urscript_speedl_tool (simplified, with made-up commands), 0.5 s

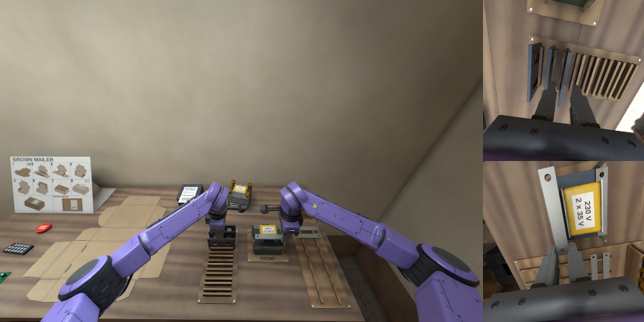R 164 588 367, 0 100 0, 1 0 100, 19. L -84 605 388, 0 100 0, -1 0 -100, 26. Base. Camera 1565, 0 56 83, 100 0 0

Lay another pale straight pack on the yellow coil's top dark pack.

right: speedl(in_tool([0.000, 0.001, 0.050, -0.02, 0.00, -0.02]), a=5)
right: rq_move(255)
left: speedl(in_tool([0.000, 0.000, 0.000, 0.00, 0.00, 0.00]), a=5)
left: rq_move(185)
set_base([0.000, 0.000, 0.000])
